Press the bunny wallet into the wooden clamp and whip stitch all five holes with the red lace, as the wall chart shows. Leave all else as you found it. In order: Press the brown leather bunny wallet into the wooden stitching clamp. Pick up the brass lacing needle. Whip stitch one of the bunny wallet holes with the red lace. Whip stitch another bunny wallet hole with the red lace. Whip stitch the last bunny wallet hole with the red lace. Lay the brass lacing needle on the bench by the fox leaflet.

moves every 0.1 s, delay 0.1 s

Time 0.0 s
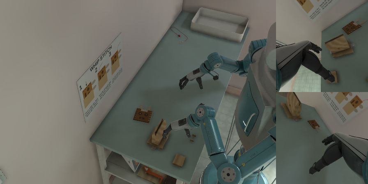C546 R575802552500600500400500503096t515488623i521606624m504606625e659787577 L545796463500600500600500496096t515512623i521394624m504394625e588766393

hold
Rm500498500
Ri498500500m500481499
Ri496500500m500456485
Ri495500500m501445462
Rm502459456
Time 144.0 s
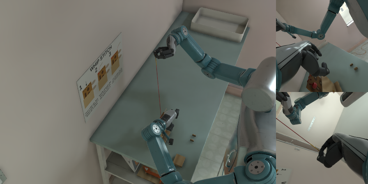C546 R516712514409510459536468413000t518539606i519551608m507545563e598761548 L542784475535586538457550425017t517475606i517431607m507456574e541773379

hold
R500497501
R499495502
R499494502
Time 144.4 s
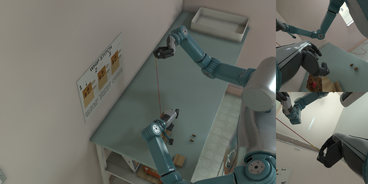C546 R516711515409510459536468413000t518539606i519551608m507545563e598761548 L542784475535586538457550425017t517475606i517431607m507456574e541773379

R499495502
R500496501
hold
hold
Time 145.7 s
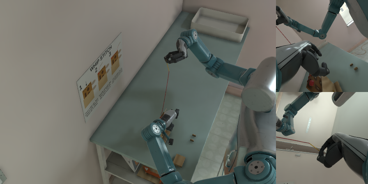C546 R530712502414522454532455417000t518539606i519551608m507545563e604763552 L542784475535586538457550425017t517475606i517431607m507456574e540773379

R530520470493495484500
R524528476493495484500
R519535484493495484500
R513542492493495483500e525519497
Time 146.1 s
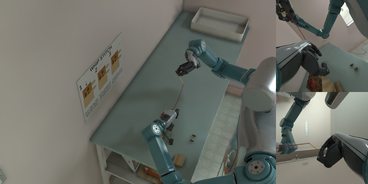C546 R542722490424536446525439424000t518539606i519551608m507545563e614768554 L542784475535586538457550425017t517475606i517431607m507456574e540773379

R509546497493495483500e525519495
R507549498493496484500e524520492
R506549499493496484500e522520491
R503550500493495483500e519517490
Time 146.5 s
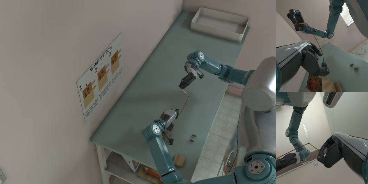C546 R546742488437546437514427433000t518539606i519551608m507545563e624776551 L542784475535586538457550425017t517475606i517431607m507456574e541773379

R500550501493495483500e514515490
R496551502493496483500
R492551504494496483500
R488551504494496484500 L501500501
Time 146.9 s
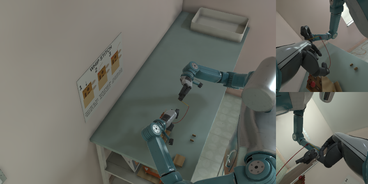C546 R546763488453552428499418442000t518539606i519551608m507545563e631783547 L542784475535586538457550425017t517475606i517431607m507456574e541773379

R486550501494496485500 L502500503
R484546495495496486500 L504500507
R483540491496497488500 L505500510
R485529489497498491500e485505490 L505500511
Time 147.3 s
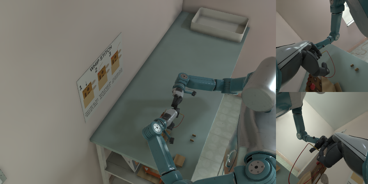C546 R541783488469553421485415449000t518539606i519551608m507545563e627789540 L543784477535586538457550425017t517475606i517431607m507456574e541773380

R489518491498499495500 L504500509
R495509495
L501500501
R500500500501501499500
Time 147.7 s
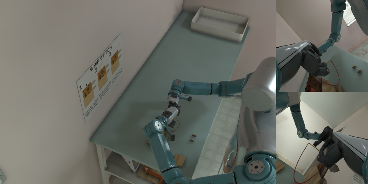C546 R537790485474552419480415452000t518539606i519551608m507545563e622791537 L544784480535586538457550425017t517475606i517431607m507456574e541773382

R500500500 L500500500
hold
R500500500
hold
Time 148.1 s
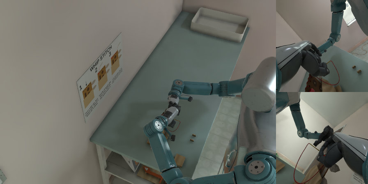C546 R537790484474553420479415451000t518539606i519551608m507545563e622791537 L544784480535586538457550425017t517475606i517431607m507456574e541773382

hold
L500502500503500498500t500497500i500503500
L500503499507500496500t500495500i500505500
L500506499511500495500
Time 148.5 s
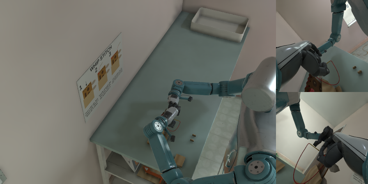C546 R537790485473553420479415451000t518539606i519551608m507545563e622791537 L545784480536584540458553426015t517474606i517432607m507456574e541774382

L500507499514500493500i500505500
L501508500516501492500i500505500
L501508500516501492500t500499500
L502510502516500492500t500498500i500505500
